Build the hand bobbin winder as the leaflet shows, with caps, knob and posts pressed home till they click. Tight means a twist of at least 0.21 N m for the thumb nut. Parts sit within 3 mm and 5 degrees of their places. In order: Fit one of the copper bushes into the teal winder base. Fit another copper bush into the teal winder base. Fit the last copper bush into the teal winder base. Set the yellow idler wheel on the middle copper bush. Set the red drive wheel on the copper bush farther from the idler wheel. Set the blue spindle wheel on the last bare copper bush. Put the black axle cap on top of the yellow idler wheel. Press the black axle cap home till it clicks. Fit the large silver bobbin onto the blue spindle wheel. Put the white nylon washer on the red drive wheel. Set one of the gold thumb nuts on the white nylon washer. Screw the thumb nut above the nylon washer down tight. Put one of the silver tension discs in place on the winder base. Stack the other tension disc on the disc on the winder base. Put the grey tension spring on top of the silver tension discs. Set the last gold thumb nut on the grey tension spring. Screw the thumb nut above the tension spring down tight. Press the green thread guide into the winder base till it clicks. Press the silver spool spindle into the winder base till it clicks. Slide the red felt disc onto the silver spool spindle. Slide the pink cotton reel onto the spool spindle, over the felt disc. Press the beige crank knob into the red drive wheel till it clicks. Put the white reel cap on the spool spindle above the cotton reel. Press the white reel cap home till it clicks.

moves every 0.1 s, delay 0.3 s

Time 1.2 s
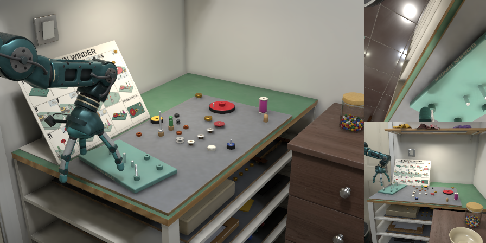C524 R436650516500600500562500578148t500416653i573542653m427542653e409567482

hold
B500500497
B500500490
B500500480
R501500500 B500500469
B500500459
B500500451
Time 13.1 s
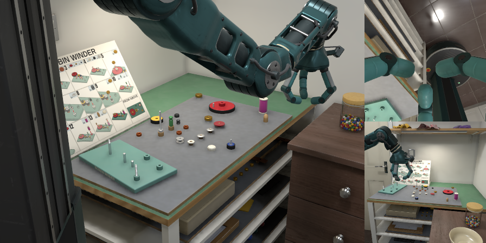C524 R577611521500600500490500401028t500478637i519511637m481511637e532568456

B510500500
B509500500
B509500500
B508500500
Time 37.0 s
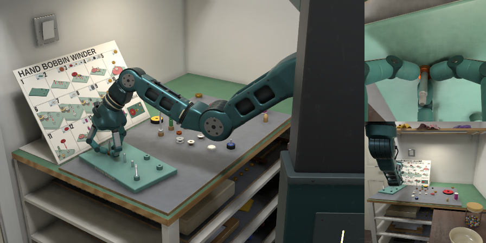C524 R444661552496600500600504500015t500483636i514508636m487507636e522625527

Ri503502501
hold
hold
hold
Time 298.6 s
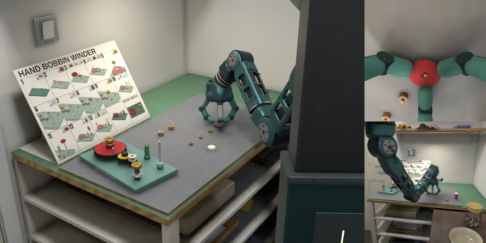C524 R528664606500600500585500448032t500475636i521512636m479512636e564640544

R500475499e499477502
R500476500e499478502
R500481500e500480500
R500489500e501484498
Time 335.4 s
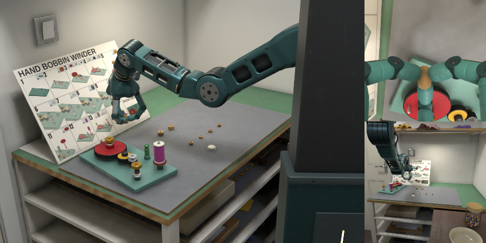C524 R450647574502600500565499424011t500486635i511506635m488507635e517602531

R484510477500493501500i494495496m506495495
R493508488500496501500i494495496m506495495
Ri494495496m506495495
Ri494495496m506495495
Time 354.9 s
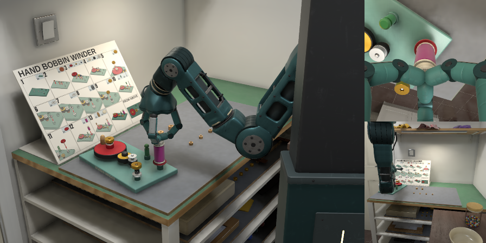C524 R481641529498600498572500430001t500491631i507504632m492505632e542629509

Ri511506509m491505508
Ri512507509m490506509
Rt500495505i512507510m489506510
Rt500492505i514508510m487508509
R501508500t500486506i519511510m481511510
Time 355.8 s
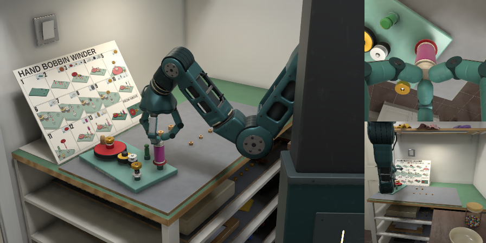C524 R481640529497600498572500430021t500481636i517510637m485509635e541629509

Rt500505498i489494495m509495496
Rm511494495
Ri497498498m508495495
Rt500497500i501501499m501499497
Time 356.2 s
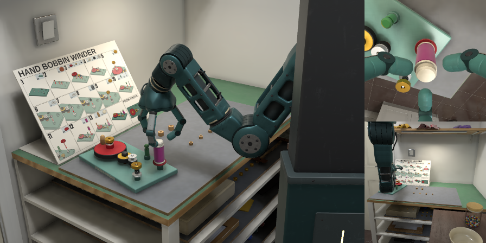C524 R481639529498600497572499430037t500478637i522513639m472516642e540628509

R500500501t500492500i506504499m495503499
Rt500493500
hold
hold
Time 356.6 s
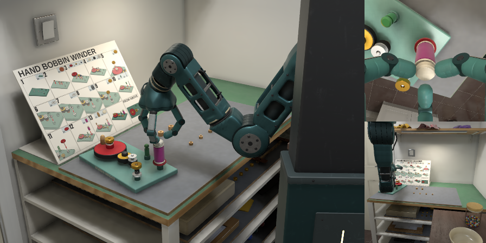C524 R481639529498600497572499430027t500478636i519511637m481511636e540628509

hold
hold
hold
R500500500
hold
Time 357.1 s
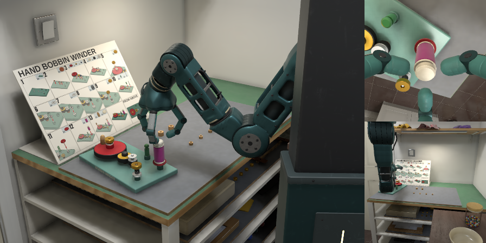C524 R481639529498600497572499430040t500472636i525514636m475514637e540628509

hold
R500503500
R500507500
R500509500
R500509500
R500506500
hold
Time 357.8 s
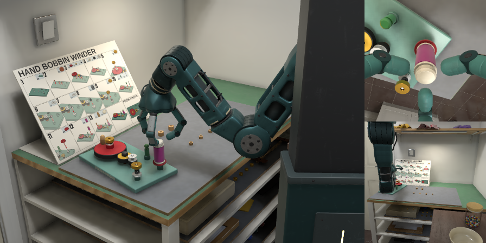C524 R481641529499600497572499430040t500472636i525514636m475514637e542629509

hold
Rt500503500i499499500m502499500
Rt500506500i496498500m505497500
hold
Rt500504500i496498500m505497500
Rt500503500i496498500m505497499
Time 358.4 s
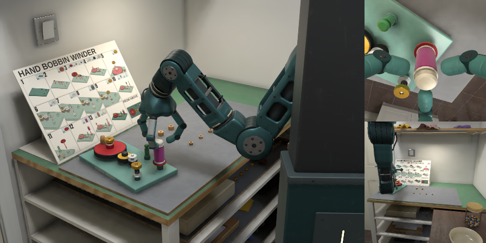C524 R481643529498600497572499430038t500473636i524514636m476514637e543629509

Ri496498500
Rt500503500i496498500
Rt500499499i499499499m502499499
Rt500501498i497498497m504498497
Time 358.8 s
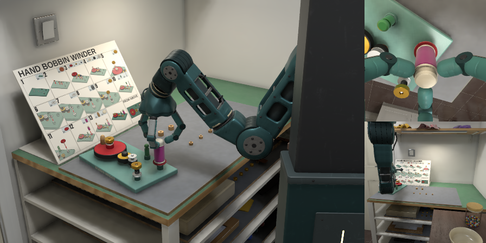C524 R481643529498600497572499430027t500479636i520511636m482511637e543629509

Ri496498497m505497497
Ri496498497m505497497
Rt500502499
Rt500503499i495497498m505497498
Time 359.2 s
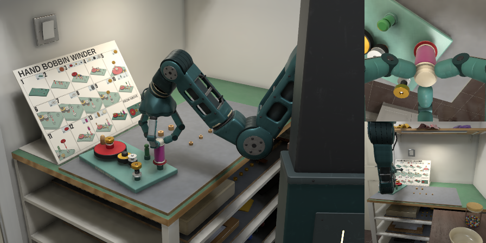C524 R481643529498600497572499430023t500479635i518510635m484509636e543629509

hold
hold
Rm505497497
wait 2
R500500499
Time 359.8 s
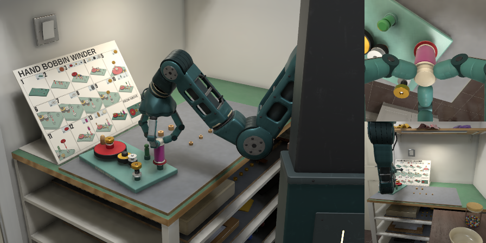C524 R481643529498600497572499430021t500480635i517510635m485509636e543629509

R500500498
hold
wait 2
Rt500501500i498499499m503498499
Rt500500501i499500500m501500500
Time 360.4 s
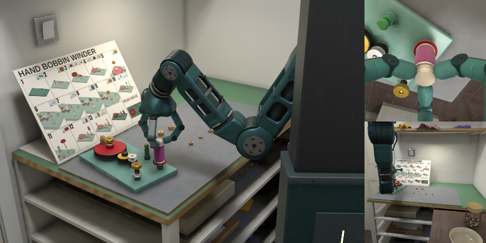C524 R481643528498600497572499430021t500480635i517510635m485509636e543629508

Rt500499500i501500500m499500500
Rt500498500i502501500m498501500
Rt500497500i502501500
Rt500497500i503502500m497501500
Rt500492500i508505500m492505500
Rt500488504i513508505m487507504
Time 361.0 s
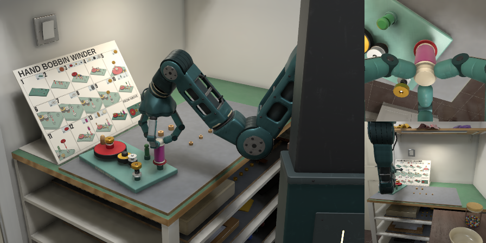C524 R481642528498600497572499430024t500479636i518510636m483510636e543629508

Rt500486510i515509513m484509512
Rt500482516i513507514m483510515
Rt500481513i516509512m483510512
Rt500480507i516509506m484509506
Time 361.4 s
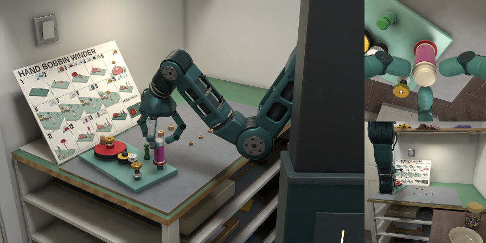C524 R481643528498600497572499430039t500471637i525514636m477513637e543629508

Rt500485502i514508503m487507502
hold
Rt500496499i504502500
hold
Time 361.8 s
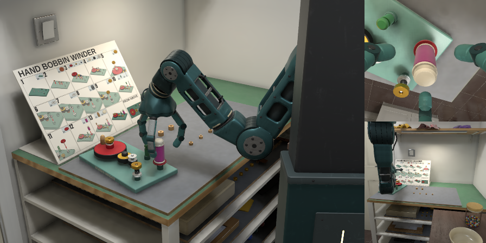C524 R481643528498600497572499430090t500446654i546527653m454527653e543629508

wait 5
R500499500
hold
hold
R500494500
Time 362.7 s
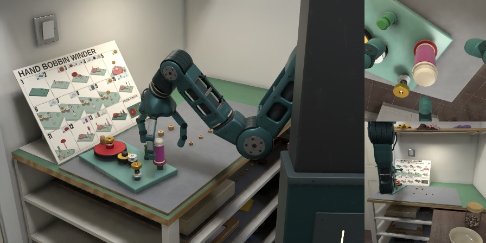C524 R481643528498600497572499430104t500440652i552530653m448530653e543629508

R501484500
R498473503
R492466507501500501500
R485466516501500502500
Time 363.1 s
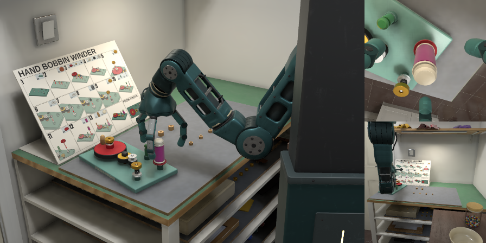C524 R481640528498600497572499430104t500440652i552530653m448530653e541628509

R479472526501500501500
R477477534
R478479538
R481479540500500499500
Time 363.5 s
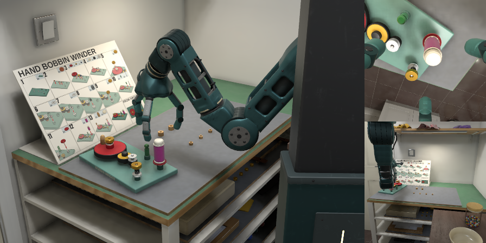C524 R477627533496600498572501430104t500440652i552530653m448530653e529620514

R484479540
R487478540500500500500
R490476541
R493482537500500500500
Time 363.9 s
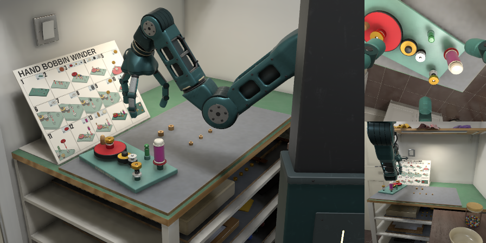C524 R467618550498600498572500430104t500440652i552530653m448530653e520609525

R496494529
R498502517
R499502507500500501500
R500500501
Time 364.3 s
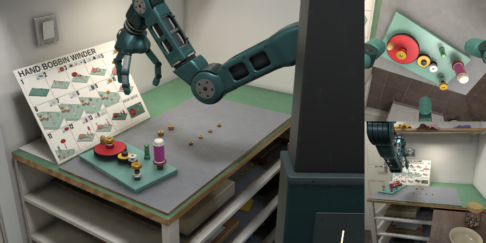C524 R463609566499600498572499430104t500440652i552530653m448530653e517599535

hold
hold
hold
hold
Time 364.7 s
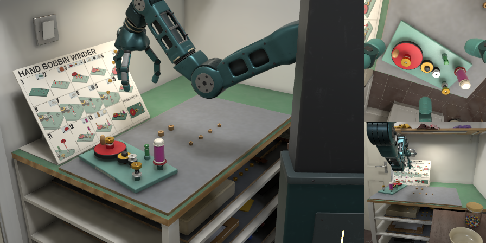C524 R463610569498600497572499430104t500440652i552530653m448530653e518599536

hold
hold
hold
hold
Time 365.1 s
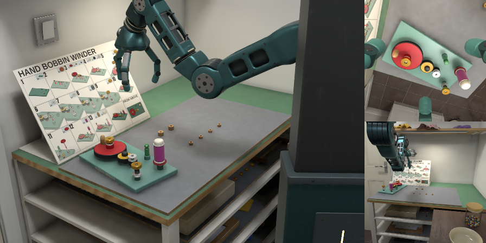C524 R463610569498600497572500430104t500440652i552530653m448530653e518599536

hold
hold
hold
hold
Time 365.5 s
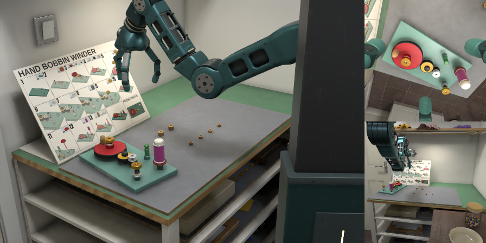C524 R463610569498600497572500430104t500440652i552530653m448530653e518599536

done
